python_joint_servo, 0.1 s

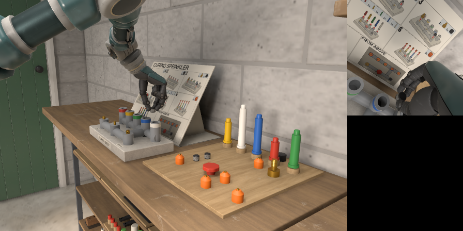R joints 27 123 -45 109 -105 62 -94, 333 -605 139, 0 0 -100, 26 -97 0, 10, tips 15 34 125, 24 59 125, 7 60 126, -10 42 56, -22 41 51. Torso joints 626. Base. Camera -563 -398 322, 93 -29 -23, -30 -95 0
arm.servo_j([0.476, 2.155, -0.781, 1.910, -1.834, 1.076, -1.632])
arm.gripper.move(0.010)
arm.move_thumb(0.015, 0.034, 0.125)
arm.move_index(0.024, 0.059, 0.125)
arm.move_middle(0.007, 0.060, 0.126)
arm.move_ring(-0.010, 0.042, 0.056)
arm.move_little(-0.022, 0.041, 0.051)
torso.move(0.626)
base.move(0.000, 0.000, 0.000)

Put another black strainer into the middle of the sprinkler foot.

arm.servo_j([0.367, 2.031, -0.564, 1.865, -1.869, 1.195, -1.636])
arm.gripper.move(0.000)
arm.move_thumb(0.015, 0.046, 0.121)
arm.move_index(0.023, 0.053, 0.123)
arm.move_middle(0.006, 0.053, 0.123)
arm.move_little(-0.021, 0.041, 0.051)
